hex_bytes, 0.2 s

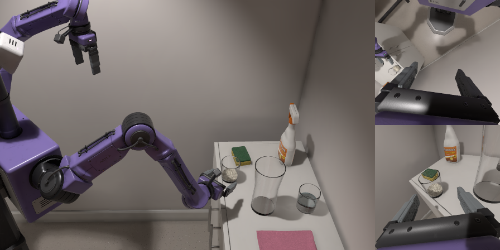R 133 1032 982, 53 37 76, 79 9 -60, 94. L -352 605 1122, 0 100 0, -71 0 70, 94. Camera 1126, 0 61 79, 100 0 0

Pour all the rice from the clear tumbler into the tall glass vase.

7E67D883E8A389773C000800800800800800800000
